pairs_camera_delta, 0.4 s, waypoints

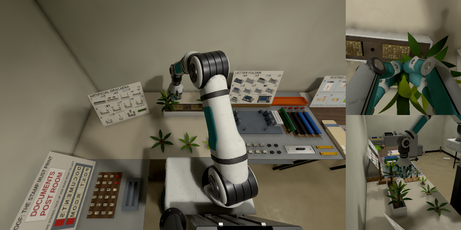R 22 -130 989, 0 54 84, -67 -63 40, 11, tips 0 -13 146, 13 -4 146, 8 11 146, -8 11 146, -13 -4 146. Base. Head 0 57. Camera 1048, 0 -54 -84

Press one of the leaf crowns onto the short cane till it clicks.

position x=-62 y=-47 z=+20 rotation rx=+0.2 ry=-0.3 rz=+0.1 grip=-11 thumb thumb_x=+0 thumb_y=+6 thumb_z=-3 index index_x=-9 index_y=+3 index_z=-5 middle middle_x=-6 middle_y=-9 middle_z=-6 ring ring_x=+6 ring_y=-8 ring_z=-5 little little_x=+10 little_y=+3 little_z=-5 | base forward=+0 left=+0 turn_left=+0.0
